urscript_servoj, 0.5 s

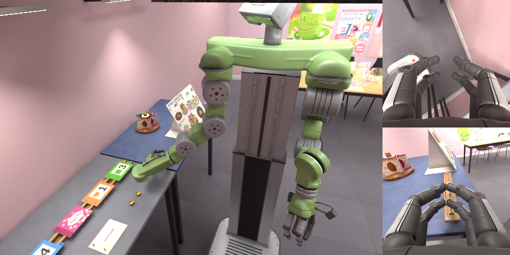R joints 67 2 37 22 67 127 -5, -10 -563 73, -97 -3 -22, -1 99 -10, 0, tips 18 -6 146, 18 7 146, -18 6 147, -18 -8 147. L joints -4 -52 76 99 129 132 -73, 407 186 247, 33 2 -94, 84 -46 28, 24, tips 19 20 147, 18 -20 146, -18 -20 146, -18 20 146. Torso joints 840. Base. Camera 938 69 952, -77 -35 -53, -39 92 -4
servoj([1.1642, 0.0356, 0.6405, 0.3874, 1.1696, 2.2183, -0.0905]) # right
rq_move(255) # right
set_thumb([0.018, -0.006, 0.146]) # right
set_index([0.018, 0.007, 0.146]) # right
set_middle([-0.018, 0.006, 0.147]) # right
set_ring([-0.018, -0.008, 0.147]) # right
servoj([-0.0640, -0.9009, 1.3331, 1.7295, 2.2483, 2.3126, -1.2754]) # left
rq_move(207) # left
set_thumb([0.019, 0.020, 0.147]) # left
set_index([0.018, -0.020, 0.146]) # left
set_middle([-0.018, -0.020, 0.146]) # left
set_ring([-0.018, 0.020, 0.146]) # left
set_torso([0.840])
set_base([0.000, 0.000, 0.0000])

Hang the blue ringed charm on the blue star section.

servoj([1.1256, 0.0191, 0.7693, 0.6162, 1.2759, 2.3700, 0.1768]) # right
set_thumb([0.018, -0.004, 0.145]) # right
set_index([0.018, 0.004, 0.144]) # right
set_middle([-0.018, 0.002, 0.145]) # right
set_ring([-0.018, -0.003, 0.145]) # right
servoj([-0.0644, -0.9015, 1.3339, 1.7304, 2.2480, 2.3128, -1.2753]) # left
rq_move(206) # left
set_base([0.000, 0.000, -0.0001])
